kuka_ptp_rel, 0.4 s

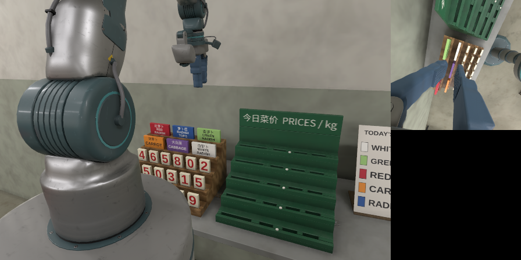R joints -7 25 95 -1 56 -82, 597 63 432, 7 -1 -100, -100 1 -7, 19. Torso joints 339. Base. Camera -222 -318 593, 84 42 -35, 42 -90 -6

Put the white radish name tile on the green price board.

PTP_REL {A1 0.02, A2 0.24, A3 0.19, A4 0.00, A5 -0.44, A6 -0.01}
SET_torso({t1 -35.8})
